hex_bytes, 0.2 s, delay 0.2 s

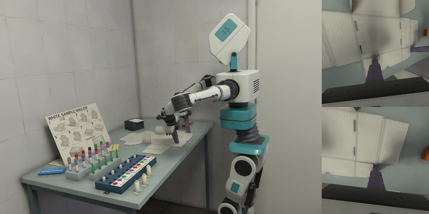R 172 542 1767, 14 99 -3, 42 -3 91, 0. L 70 537 1542, 19 88 43, 37 -47 80, 0. Base. Camera 559, -1 19 98, 100 6 0

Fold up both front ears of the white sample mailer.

7E4797748800800800FFF800800800800800800FFF800800800
